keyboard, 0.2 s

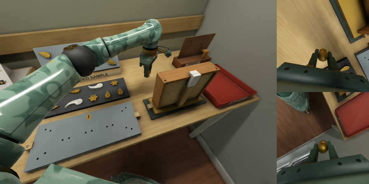R 533 164 149, 0 100 -1, -2 1 100, 29. L 51 360 441, -1 100 1, -49 0 -87, 29. Base. Head 13 50. Camera 450, 0 76 64, 100 0 0

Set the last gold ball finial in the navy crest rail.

R> x29 L> x10 B -5 10 1.2
